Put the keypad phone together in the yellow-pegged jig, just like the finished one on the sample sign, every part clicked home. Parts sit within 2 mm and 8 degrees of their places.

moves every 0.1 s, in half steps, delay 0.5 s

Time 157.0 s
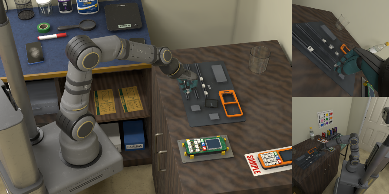C544 R534808573500600501599500514000t513531605i514550605m505537557e449725529

R515500373498500500500
R515502377
R515508395
R513514423
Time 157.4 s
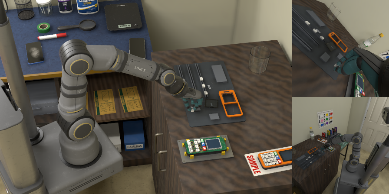C544 R537808547500600501599500514000t513531605i514550605m506537557e444723521

R507516455498500500500
R505510480
hold
Rt502505498
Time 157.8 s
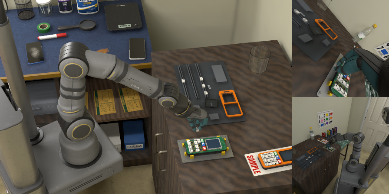C544 R539808526500600501599500513000t513531605i514550605m506537557e445723520

hold
hold
hold
hold
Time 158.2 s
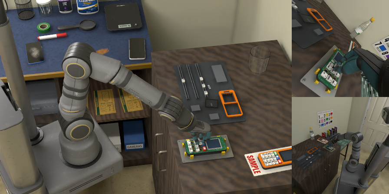C544 R540810516500600500599500513000t513531605i514550605m506537557e448724520

hold
hold
R500502500500496500500t500504499i500496499
R500504500500494500500i500497499m500500501
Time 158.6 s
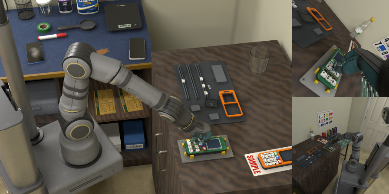C544 R540810516500600500599500513000t514531605i514550605m506537557e448724520

Rt500503499
Ri500497499
R500502500m500500501
Rm500500502
Rt499502499i500498499
